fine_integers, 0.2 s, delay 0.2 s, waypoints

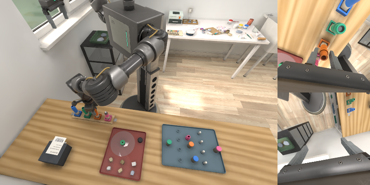R 390 -228 1351, 1 -9 -100, 79 61 -5, 110. L 490 130 901, 0 0 -100, -56 -83 0, 37. Base. Camera 522 675 1646, -39 -50 -78, -78 63 -2
39025,-22849,135140,13702,27752,-1192,11000,48989,13013,90101,30026,-9150,39,3735,0,0,0

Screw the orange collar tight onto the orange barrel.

38984,-22828,135146,13693,27747,-1215,11000,48985,12996,90106,31064,4512,44,3735,57,2,2
